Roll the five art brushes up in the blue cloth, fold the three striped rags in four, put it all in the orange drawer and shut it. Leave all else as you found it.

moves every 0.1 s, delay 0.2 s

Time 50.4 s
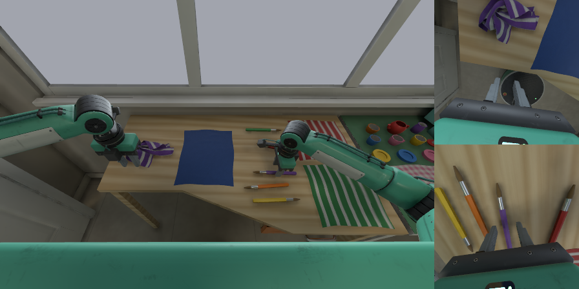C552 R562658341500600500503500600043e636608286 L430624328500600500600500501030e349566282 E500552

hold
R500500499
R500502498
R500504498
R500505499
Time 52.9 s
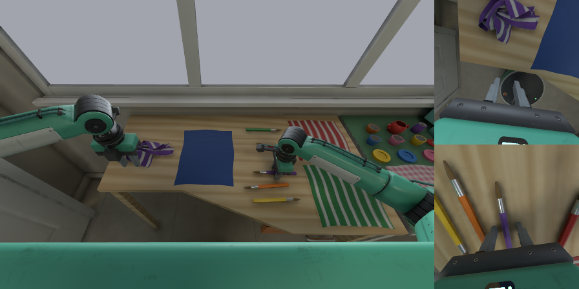C552 R562664341500600500503500600043e635610285 L430624328500600500600500501030e349566282 E500552

R500499499
hold
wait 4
R501499501
R501498501500500501496
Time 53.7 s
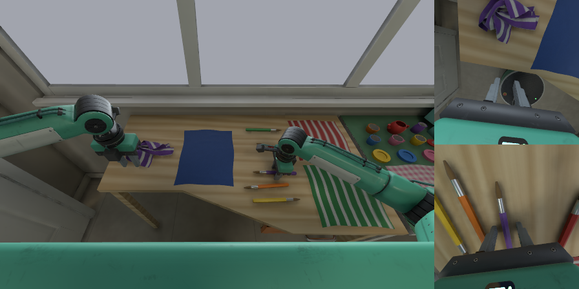C552 R562664341500600500503500600043e635610285 L430624328500600500600500501030e349566282 E500552

hold
R500498500500500500496
R500499500
R500499500500500500496
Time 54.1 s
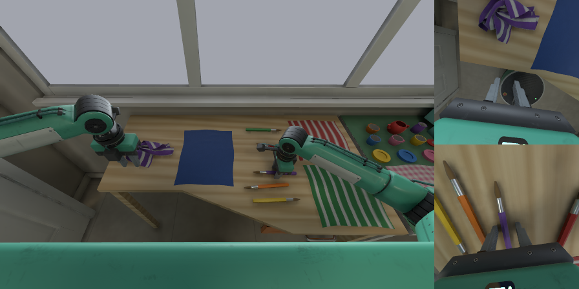C552 R562664341500600500503500600035e635609285 L430624328500600500600500501030e349566282 E500552

hold
R501499499500500500496
hold
R500499499500500500496
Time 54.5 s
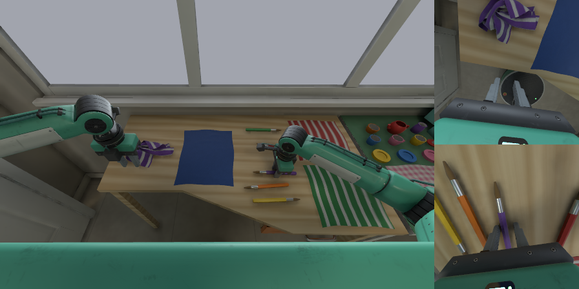C552 R562664342500600500503500600027e635609285 L430624328500600500600500501030e349566282 E500552

hold
hold
hold
R500500499500500500496
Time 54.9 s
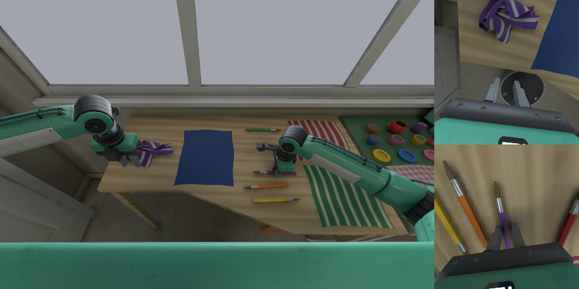C552 R562664342500600500503500600023e635609285 L430624328500600500600500501030e349566282 E500552

hold
R500499499500500500496
hold
R501499499501500500496
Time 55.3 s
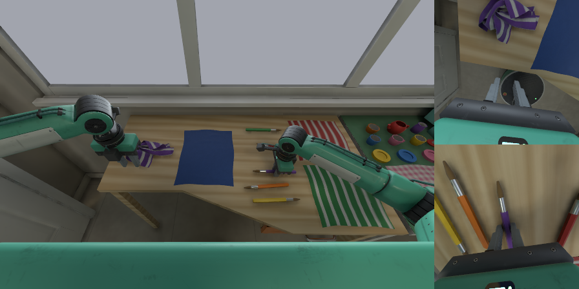C552 R562664341500600499503501600015e635609285 L430624328500600500600500501030e349566282 E500552

hold
hold
hold
hold
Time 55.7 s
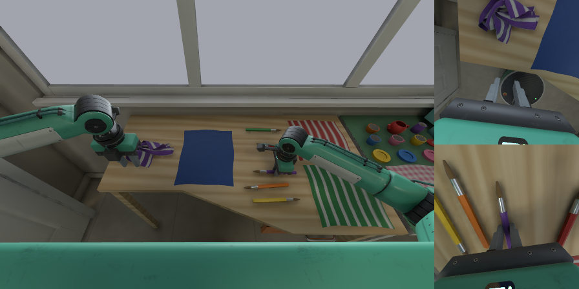C552 R563664341500600500503500600015e635609284 L430624328500600500600500501030e349566282 E500552

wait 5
R499494500
R498489500
R497483500
R496482500
R495483500
R494486500
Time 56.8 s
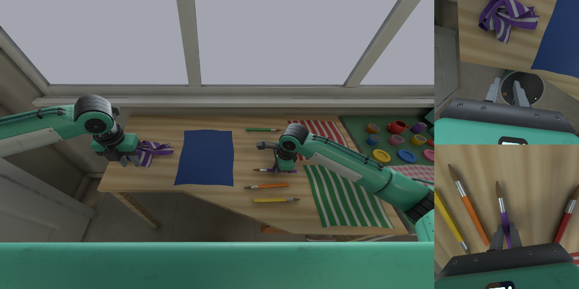C552 R562659342500600500503500600015e635608286 L430624328500600500600500501030e349566282 E500552

R489489502
R482493503499499500500
R472494504
R463494505500499500500
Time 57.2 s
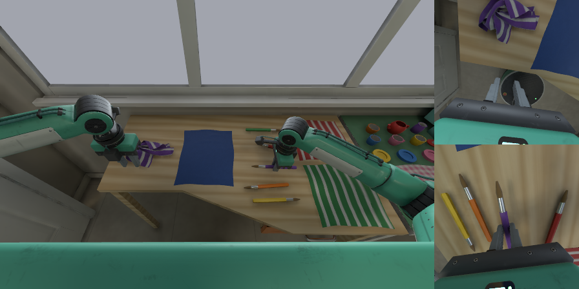C552 R558654343500600500503500600015e632609290 L430624328500600500600500501030e349566282 E500552

R455495506
R450495507501499500500
R447496507
R446496507e459496534
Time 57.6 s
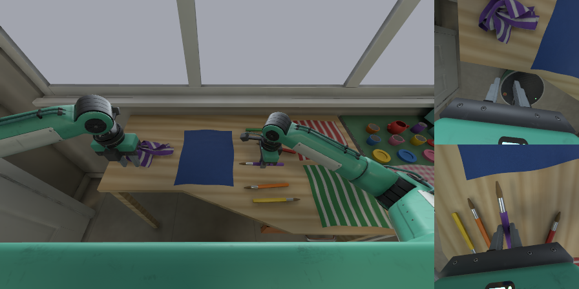C552 R539652346500600500501500600015e618613301 L430624328500600500600500501030e349566282 E500552

R448497507501499500500e460491533
R452496508
R457498505
R463498504
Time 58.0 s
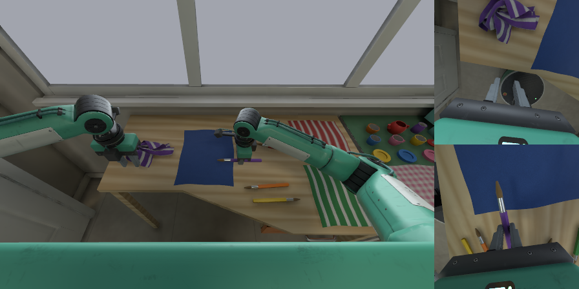C552 R520651348500600500500500600015e601612313 L430624328500600500600500501030e350566282 E500552

R470501503500499500500
R474503503
R476507503
R478509502
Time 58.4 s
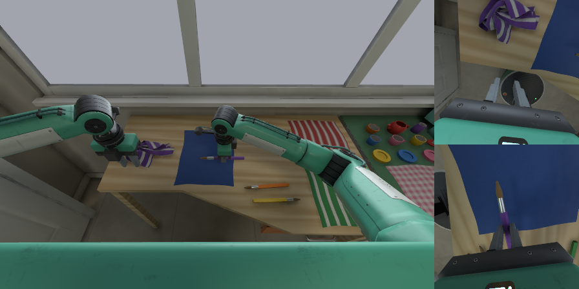C552 R505651350500600500499500600015e588613318 L430624328500600500600500501030e350566282 E500552

R479512502
R481513502
R483513501
R486511501501499501500
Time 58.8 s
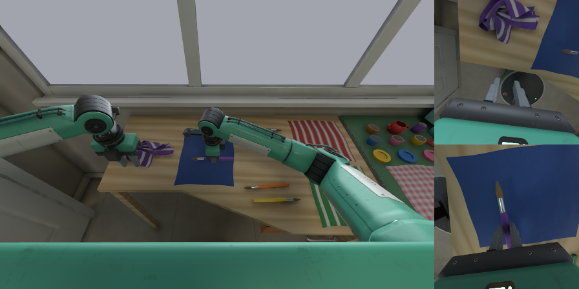C552 R494657352500600499499501600015e579614319 L430624328500600500600500501030e350566282 E500552

R491508501
R495505500
R498502499
hold
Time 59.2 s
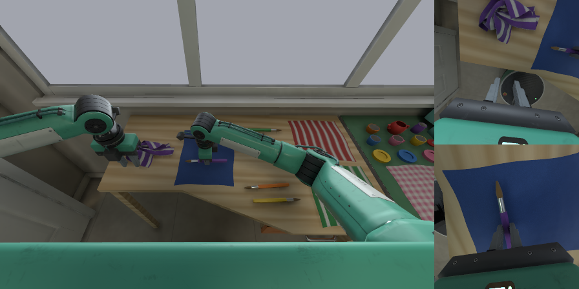C552 R490660352500600500498500600015e575616319 L430624328500600500600500501030e350566282 E500552

hold
R501501499
R501502499
R501504499
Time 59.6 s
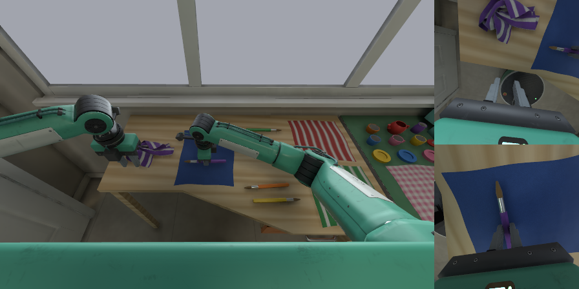C552 R489661352499600500498500600015e575616318 L430624328500600500600500501030e350566282 E500552

R501504499
R500503499
R500502499
hold
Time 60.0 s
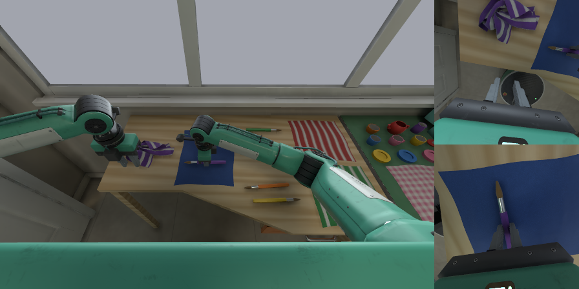C552 R489663352500600500499500600015e575616318 L430624328500600500600500501030e350566282 E500552

hold
hold
R501499500500500500510
R501499500500500500509
hold
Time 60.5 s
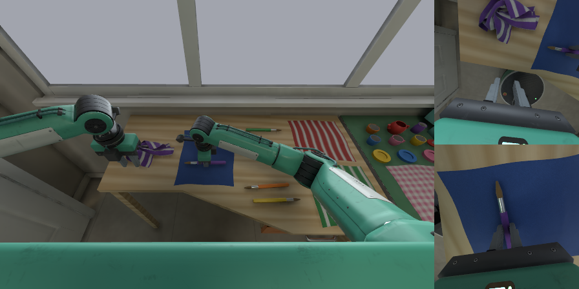C552 R489663352500600500498500600016e575616318 L430624328500600500600500501030e350566282 E500552

hold
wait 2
R501497499
R501493499
R502488499
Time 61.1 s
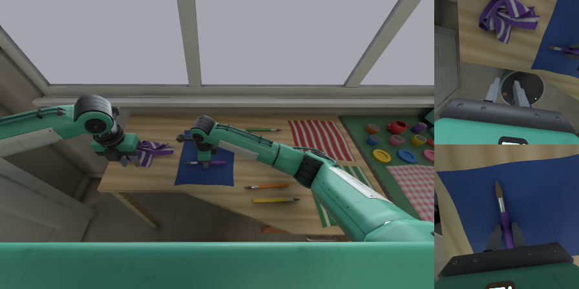C552 R489663352500600500498500600024e575616318 L430624328500600500600500501030e350566282 E500552

R502483499
R502481500500500500503
R502483500
R505487500
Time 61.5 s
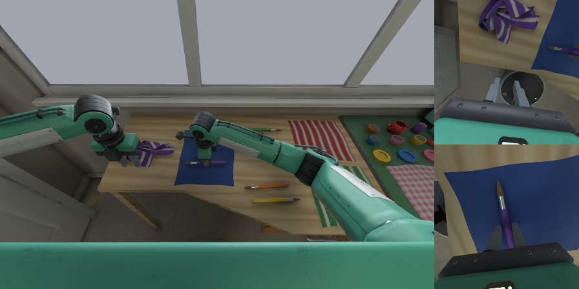C552 R490656353499600500499500600027e575614319 L430624328500600500600500501030e350566282 E500552

R509491501500501500500
R516493503500502500503
R524495505500502500500
R532495506500503500500
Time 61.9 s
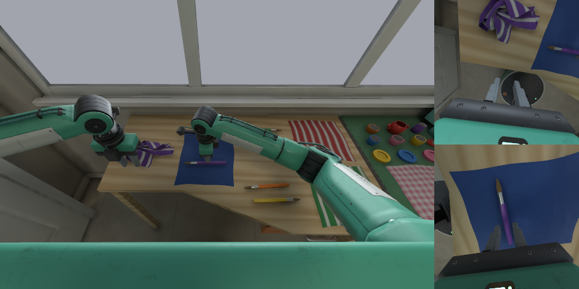C552 R494653354500600500500500600030e578613320 L430624328500600500600500501030e350566282 E500552

R538495508500504500500
R543495509500504500504
R548496511500504500500
R551496511499505500500
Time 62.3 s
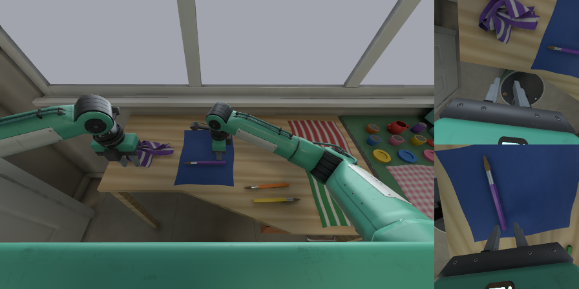C552 R508651357500600500505500600034e590612318 L430624328500600500600500501030e350566282 E500552

R552496512500505500500
R552496512500505500504
R552497512500506500500
R550498511500505500500
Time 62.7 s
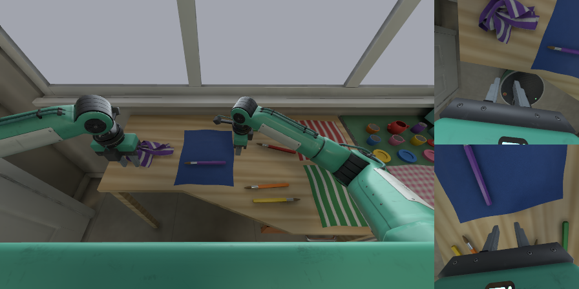C552 R529650362500600500511500599038e606609313 L430624328500600500600500501030e350566282 E500552

R547498510500505500500
R542498509500504500504
R537498509500504500500
R532501508500504500500
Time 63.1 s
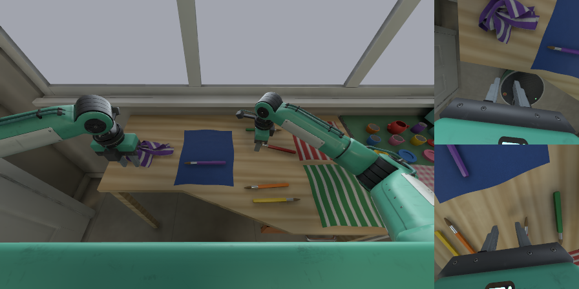C552 R548650367500600500519500598042e617606307 L430624328500600500600500501030e349566282 E500552

R528504507500503500500
R525507506500503500500
R524511506500503500500
R523514506500503500500
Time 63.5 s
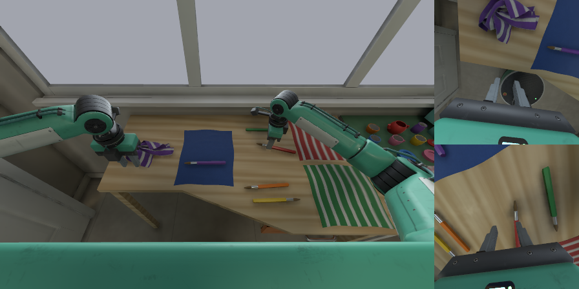C552 R560651370499600500523500597042e623605303 L430624328500600500600500501030e349566282 E500552

R520515505500503500500
R516513504
R512509502501501499500
R507505501
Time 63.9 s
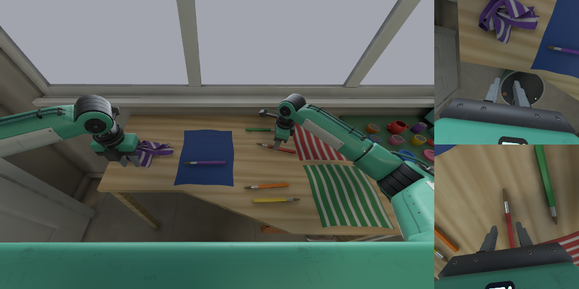C552 R568657373499600499527501596042e626605300 L430624328500600500600500501030e349566282 E500552

hold
hold
hold
R500502499
R500505500500500500496
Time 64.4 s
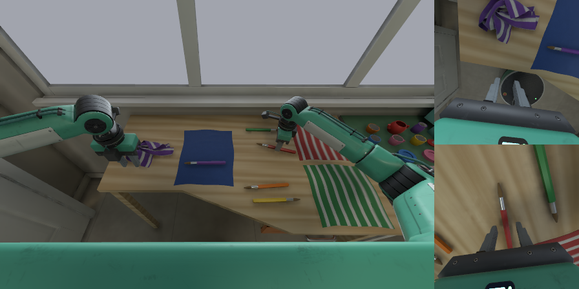C552 R570659373500600500527500596042e626605300 L430624328500600500600500501030e349566282 E500552

R500508500
R501509499
R501508499
R501506499e499499501
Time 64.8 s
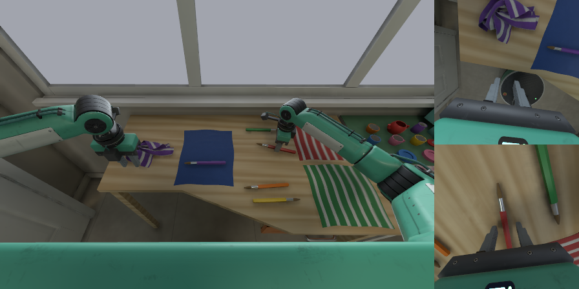C552 R570663373500600500527500596042e626606299 L430624328500600500600500501030e349566282 E500552

hold
hold
hold
R500499499500500501496
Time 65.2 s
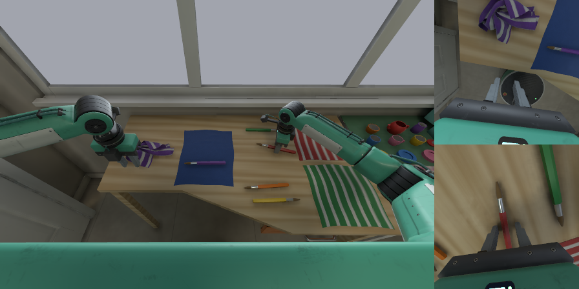C552 R570664373500600500527500596038e626606300 L430625328500600500600500501030e349566282 E500552

hold
R500499499500501500496
hold
R500499500500500500496
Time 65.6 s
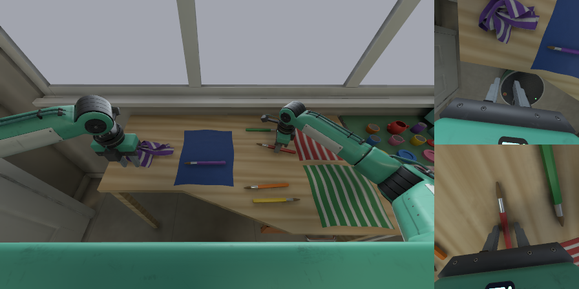C552 R570664373500600500528500596030e626606299 L430625328500600500600500501030e349566282 E500552

hold
hold
hold
R500499499500500500496
hold
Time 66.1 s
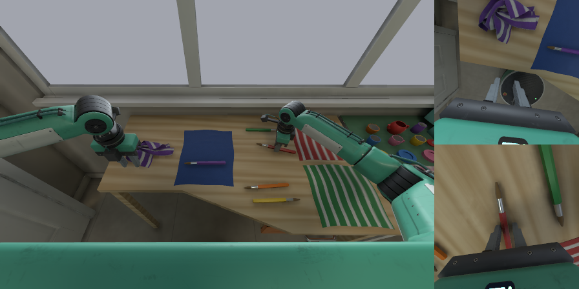C552 R570664373500600500528500596026e626606300 L430625328500600500600500501030e349566282 E500552

R500499499500500500496
hold
R500499499500500500496
hold
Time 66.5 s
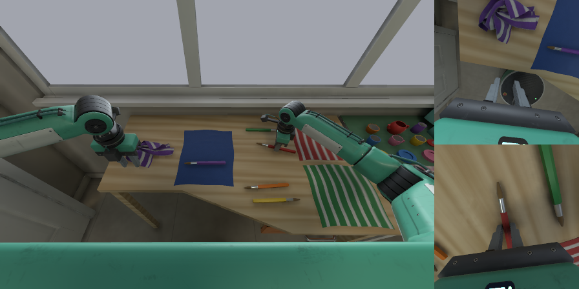C552 R570664373500600500528501596018e625606300 L430625328500600500600500501030e349566282 E500552

R501500499501500500497
hold
R501499499500500500496
hold
